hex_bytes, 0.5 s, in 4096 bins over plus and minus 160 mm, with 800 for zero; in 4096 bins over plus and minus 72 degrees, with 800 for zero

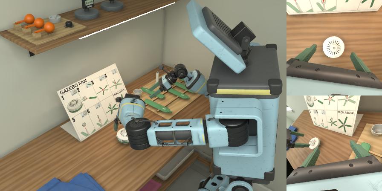R 52 929 1382, -78 62 -11, 1 19 98, 98. L -88 991 1168, -17 94 29, 85 0 52, 110. Base. Camera 1098, 0 57 82, 100 0 0

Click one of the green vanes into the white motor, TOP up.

6F0A1F92F6946B092D430800800800800800800000800800800
